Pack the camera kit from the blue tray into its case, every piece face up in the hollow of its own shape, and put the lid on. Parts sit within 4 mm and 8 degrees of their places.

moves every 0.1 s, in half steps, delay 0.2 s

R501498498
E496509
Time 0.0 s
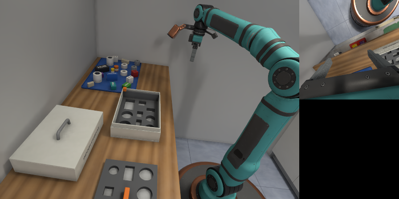C534 R570591508500600500474500403110

E486533
E472567
E458599
E449622
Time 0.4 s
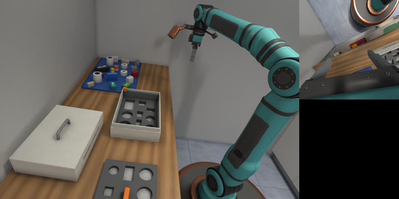C534 R570591508500600500474500403110

E446630
E449621
E459597
E474561
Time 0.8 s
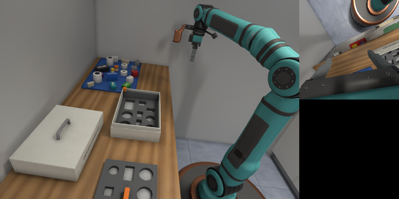C534 R570591508500600500474500403110

hold
hold
hold
hold
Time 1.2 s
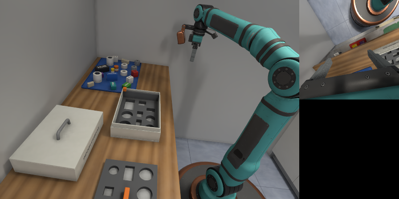C534 R570591508500600500474500403110

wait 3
B501494500
B504481500
B508467500
B510455500
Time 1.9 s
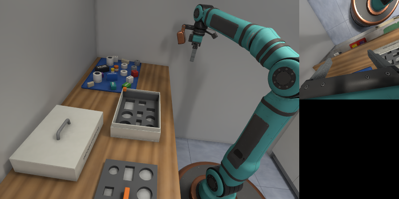C534 R571591511500600500474500403110

B512446500
B513441500
B513441499
B512444499
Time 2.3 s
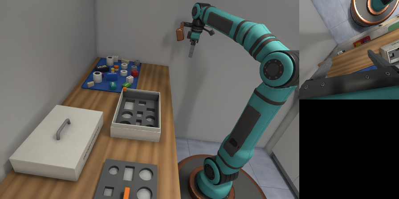C534 R571591530500600500474500403110

B511451500
B509462500
B506475500
B502489500
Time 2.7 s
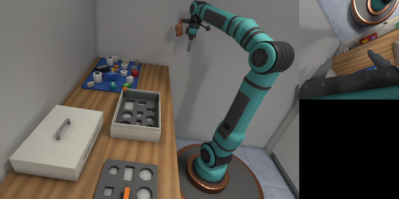C534 R573591556500600500474500403110

hold
hold
hold
hold
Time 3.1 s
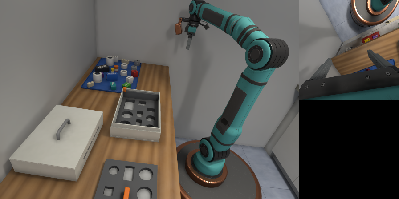C534 R573591558500600500474500403110

hold
hold
R489502505500500500460
R473510514500500500460
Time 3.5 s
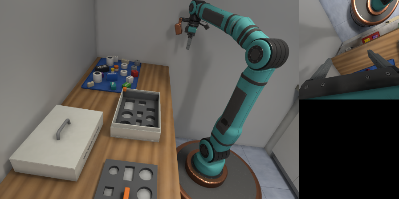C534 R573591558500600500474500403110

R444522530500500500460
R420532540500500500469
R402538551
R391544557
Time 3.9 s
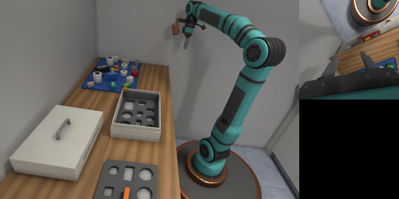C534 R565594562500600500474500404055

R386544560
R384544561
R383546559
R386546560
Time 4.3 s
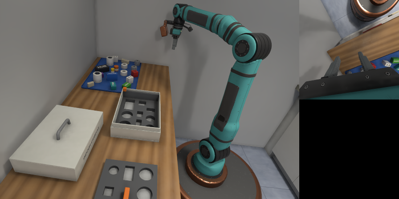C534 R547602573501600500474500404055

R386546560
R384546561
R384546561
R384546561
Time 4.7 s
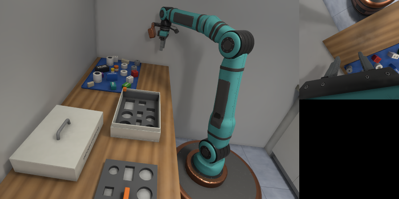C534 R528610583501600499474500404055

R386548560
R387552558
R391558557
R396566553
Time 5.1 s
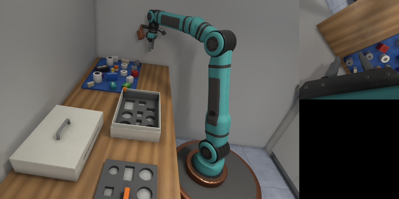C534 R508618593501600500474500404055

R413572546
R435572534
R462560519
R483544507
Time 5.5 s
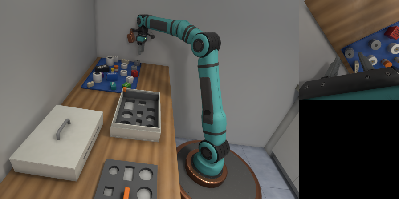C534 R492631602501600499474500404055

R496526501
hold
hold
hold
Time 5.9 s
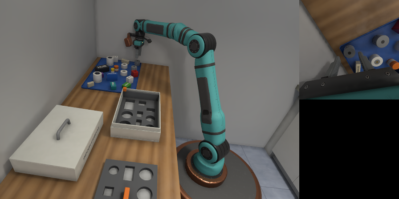C534 R490636603500600500474500404055

hold
hold
hold
R501494496
R503492495
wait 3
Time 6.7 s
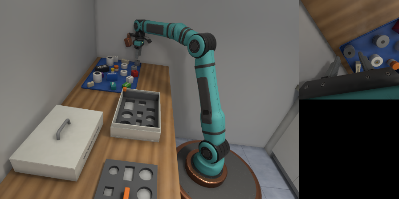C534 R491636603500600500474500404055

R499510498
R498522499
R497534497
R497536497
R499534498
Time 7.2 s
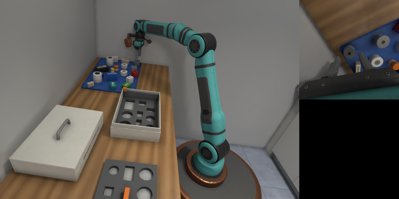C534 R490638603500600500474500404055

R499530498
R501526498
R501522498
R501514498
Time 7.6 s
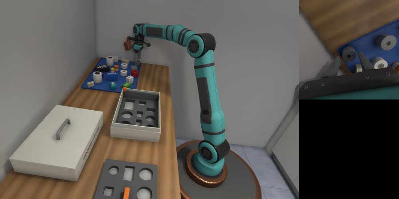C534 R490644603500600500474500404055

hold
hold
hold
R501496498500500500484
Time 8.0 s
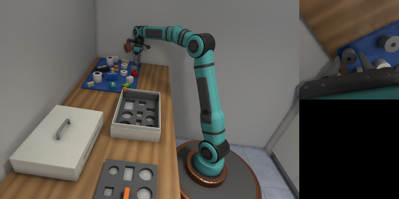C534 R490647603500600500474500404055

hold
hold
R501496498502500499494
hold
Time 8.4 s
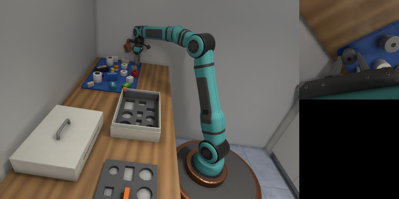C534 R490647603500600500474500404043

hold
hold
hold
R502482499
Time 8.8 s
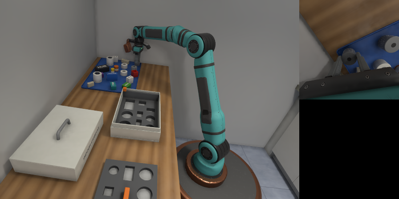C534 R490647602500600500474500404042

R501464498
R502432493
R504404484501502502500
R507384465501504502500
R509378442500508500500
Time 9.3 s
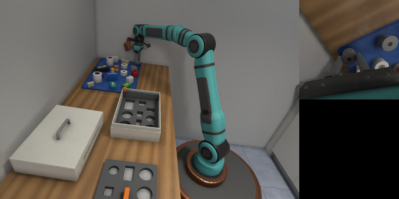C534 R490639602500600500474500404042

R513390413500508500500
R517410389500508500500
R521436370500508500500
R523458360498510501500
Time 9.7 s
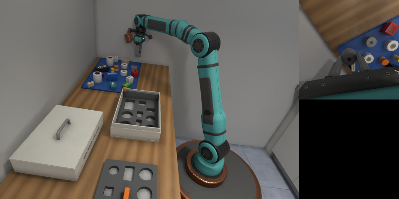C534 R492621590500600501470501405042

R523476355498510501500
R525488354498510501500
R525494352500510500500
R525496351500510500500
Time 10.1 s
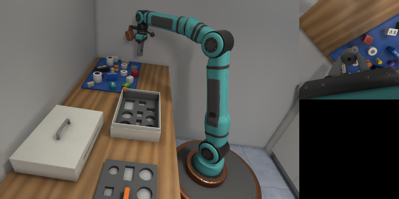C534 R495616570500600500465500406042

R524498350500510500500
R525498351498508501500
R525498352498508501500
R524496353498508501500
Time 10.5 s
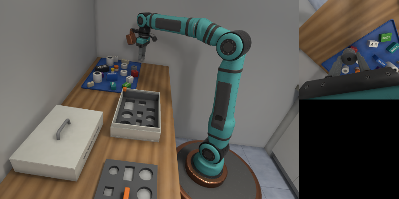C534 R499616546500600501460501408042

R525496352500510500500
R525496351500510500500
R524498350500510500500
R525498350498508501500
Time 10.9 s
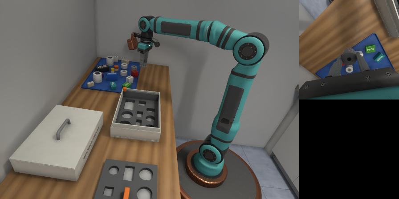C534 R503616519500600501455501411042

R523498352497508499500
R524498352497510499500
R524498354498510501500
R524498354498510501500
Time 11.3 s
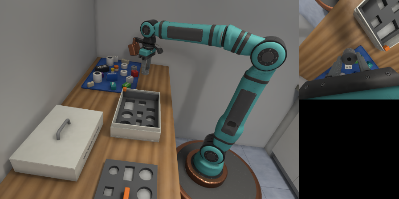C534 R506616497500600501451501413042

R524496353498508501500
R525496353498508501500
R523498353498508501500
R524500353498510501500
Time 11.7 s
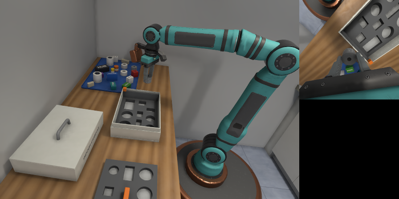C534 R510616473500600501446501416042

R522504353499510498500
R522508356499510498500
R521518367
R519526387
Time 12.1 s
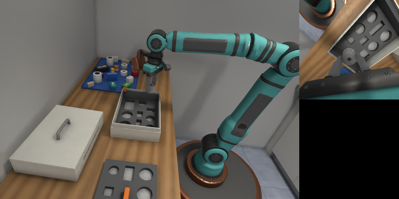C534 R514616449500600501442501419042

R514530425
R507532460
hold
R501510494498500501500
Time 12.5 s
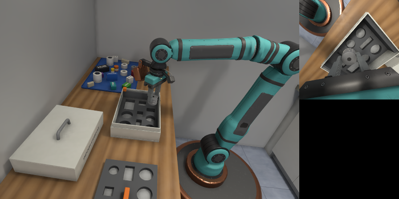C534 R517622431500600501440501420042

hold
hold
hold
hold
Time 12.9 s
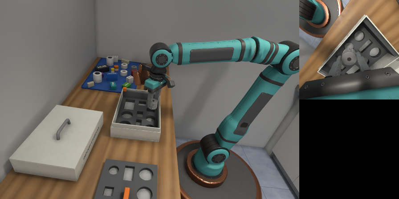C534 R517623431500600500440500420042

hold
R501500502
hold
R501500502
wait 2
R503512500
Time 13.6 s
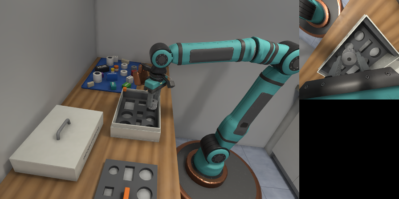C534 R516624431500600500440500420042

R503530500
R503556500
R503576500
R503580500
R502570499
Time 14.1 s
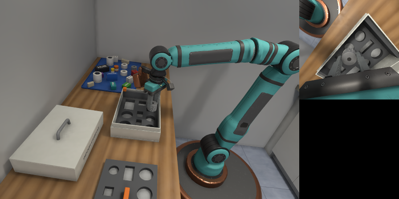C534 R516629431500600500440500420042

R502554499
R502544499
R503536500
R503530500
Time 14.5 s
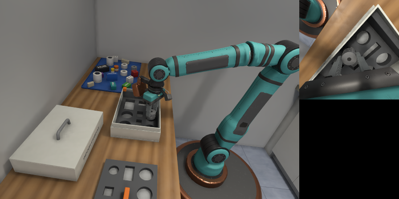C534 R516642431500600500440500420042

R503518500
hold
hold
hold
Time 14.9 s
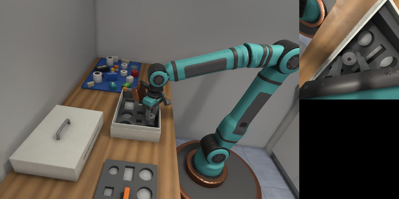C534 R517646431500600500440500420042

R500500500500500500510
R500500500500500500506
hold
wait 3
R503492500
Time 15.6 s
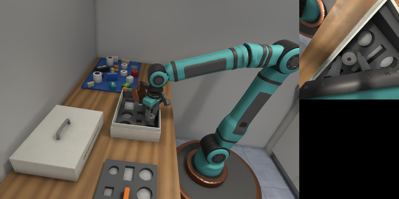C534 R516646431500600500440500420048

R503480500
R503456500
R502430499
R500418503
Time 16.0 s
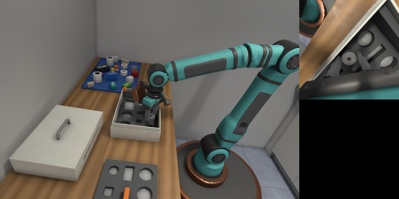C534 R517644431500600500440500420048

R498420511
R489434536
R476450568500502500500
R466466598500502500505
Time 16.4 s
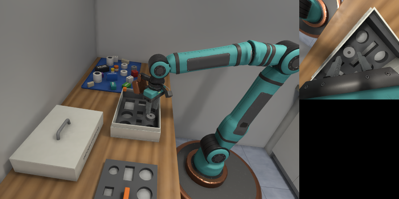C534 R516632432500600500440500420048

R459478619
R456488627502502499500
R454494631502504499500
R454496634
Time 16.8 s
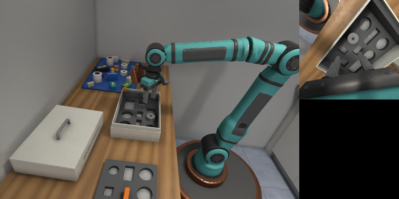C534 R509627450500600499439499421053

R453498635
R454498636501502502500
R453500634
R454500634503502500500
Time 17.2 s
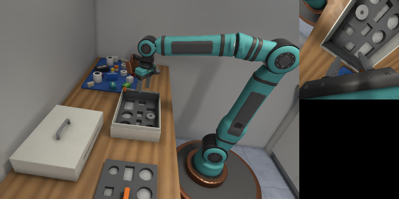C534 R501626472500600499438500422053

R453500633503502500500
R453500633503504500500
R453500633
R453504635
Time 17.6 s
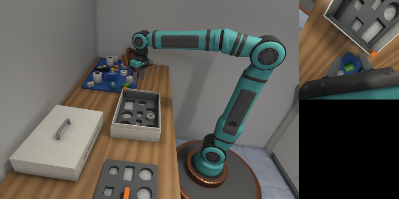C534 R494626491500600499437500423053

R452508633
R458518624500502500500
R464528606
R473534577
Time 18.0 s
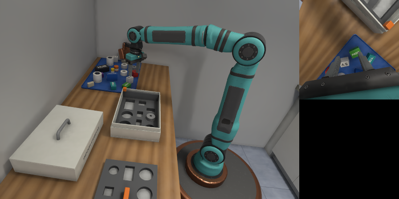C534 R486627513500600500436500423053

R485534544503500500500
R494526518
hold
R500506500
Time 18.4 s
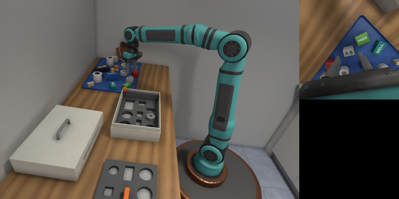C534 R482633526500600500435500424053

hold
hold
hold
hold
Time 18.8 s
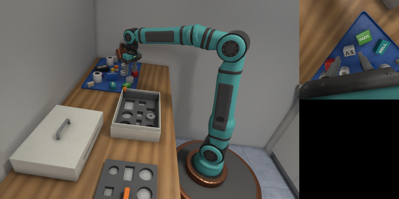C534 R482635526500600500435500424053

hold
R502496496
hold
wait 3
R502510499
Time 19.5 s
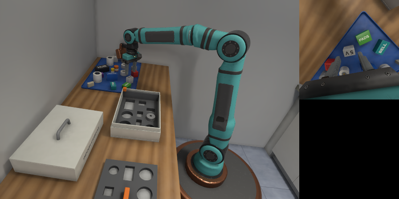C534 R482634526500600500435500424053

R502522499
R502532499
R502536499
R500534497
R502530496
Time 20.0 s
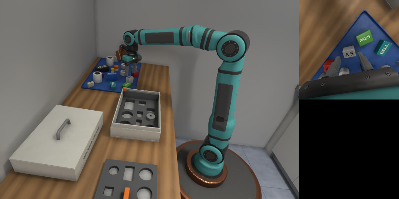C534 R482638526500600500435500424053

R502526496
R502522499
hold
hold
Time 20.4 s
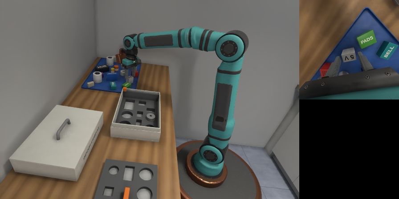C534 R482644526500600500435500424053

R502500499
R502498499500500500483
hold
R502498499
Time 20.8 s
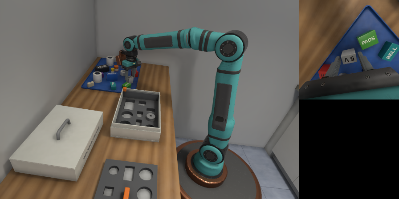C534 R482645526500600500435500424053

hold
hold
R502498499500500500493
R502498499500500500504
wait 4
R500486497
R502470496
R502440493500496500500
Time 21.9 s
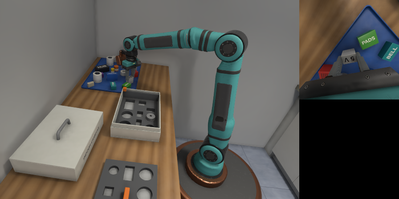C534 R482645526500600500435500424041

R505414488500492500500
R508392472501486502500
R512384454500480500500
R517392428500476500500
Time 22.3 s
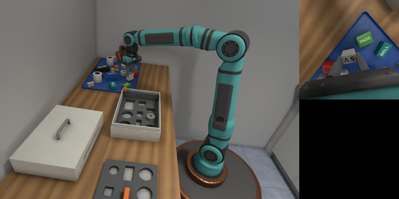C534 R482634524500600500438500421041

R523406406500472500500
R528430389500472500500
R531450377500472500500
R532470369498474501500
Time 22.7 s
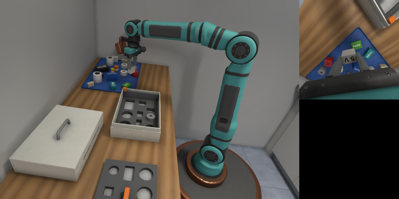C534 R485618511500600501451501413041

R532484366498472501500
R534492365497472499500
R534496364499472498500
R535498365500474500500
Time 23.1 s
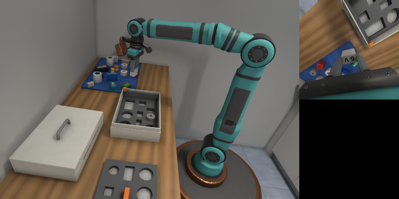C534 R491614487500600501467501406041

R535500364498474501500
R534500365498474501500
R534504364498472500500
R533506364498472500500
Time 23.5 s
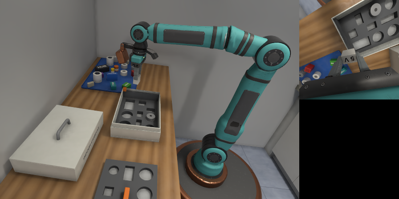C534 R497614464500600501482501402041

R533512369498476500500
R530520383498482500500
R524530404
R516532437498494500500
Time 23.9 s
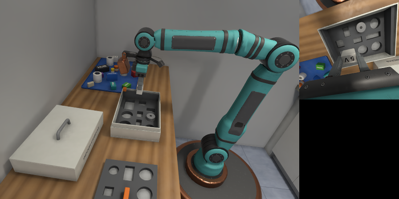C534 R501616446500600501494501400041

R509532468
R504522488
hold
hold
